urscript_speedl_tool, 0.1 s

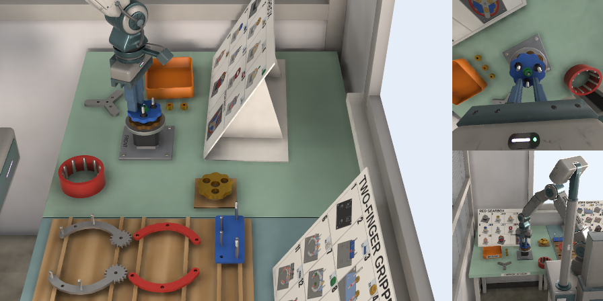R -205 997 1364, 0 100 0, -36 0 -93, 22. Base. Camera 1104, 0 64 77, 100 0 0

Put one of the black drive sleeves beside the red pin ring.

speedl(in_tool([0.000, 0.000, 0.000, 0.00, 0.00, 0.00]), a=5)
rq_move(235)
set_base([0.000, 0.000, 0.00])
